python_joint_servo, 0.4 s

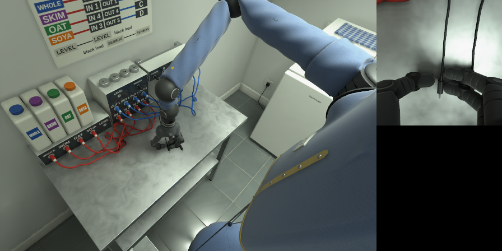R joints 94 25 -124 115 -58 -10 -59, 605 -77 2, 0 1 -100, -57 -82 -1, 16, tips 0 -19 158, 15 19 160, -15 19 160. Torso joints 800. Base. Camera 244 391 898, 31 -55 -77, -80 -59 10
arm.servo_j([1.647, 0.432, -2.166, 2.014, -1.020, -0.175, -1.024])
arm.gripper.move(0.016)
arm.move_thumb(0.000, -0.019, 0.158)
arm.move_index(0.015, 0.019, 0.160)
arm.move_middle(-0.015, 0.019, 0.160)
torso.move(0.800)
base.move(0.000, 0.000, 0.000)

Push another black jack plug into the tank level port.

arm.servo_j([1.646, 0.433, -2.166, 2.013, -1.017, -0.177, -1.028])
arm.gripper.move(0.006)
arm.move_thumb(0.000, -0.015, 0.159)
arm.move_index(0.015, 0.013, 0.160)
arm.move_middle(-0.015, 0.013, 0.160)
